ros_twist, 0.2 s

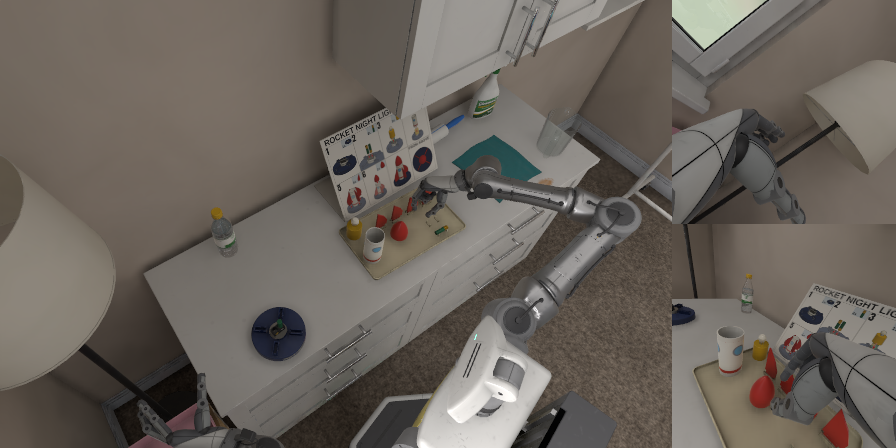R 472 -449 130, 4 38 -92, 97 20 12, 16, tips 15 28 134, 16 73 135, 7 47 80, -11 44 71. L 545 405 320, 94 -35 5, -35 -94 -3, 104, tips 9 10 133, 25 -112 135, 7 -113 135, -11 -113 131. Base. Camera 139 393 1333, 35 -43 -83, -76 -65 2

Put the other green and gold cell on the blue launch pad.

right_twist: {linear: {x: -0.154, y: -0.205, z: -0.122}, angular: {x: 0.74, y: 0.28, z: -0.84}}
right_gripper: {position: 0.016}
right_thumb: {thumb_x: 0.000, thumb_y: 0.000, thumb_z: 0.000}
right_index: {index_x: 0.000, index_y: 0.000, index_z: 0.000}
right_middle: {middle_x: 0.000, middle_y: 0.000, middle_z: 0.000}
right_ring: {ring_x: 0.000, ring_y: 0.000, ring_z: 0.000}
left_twist: {linear: {x: 0.000, y: 0.000, z: 0.000}, angular: {x: 0.00, y: 0.00, z: 0.00}}
left_gripper: {position: 0.104}
left_thumb: {thumb_x: 0.000, thumb_y: 0.000, thumb_z: 0.000}
left_index: {index_x: 0.000, index_y: 0.000, index_z: 0.000}
left_middle: {middle_x: 0.000, middle_y: 0.000, middle_z: 0.000}
left_ring: {ring_x: 0.000, ring_y: 0.000, ring_z: 0.000}
cmd_vel: {linear: {x: 0.000, y: 0.000}, angular: {z: 0.00}}
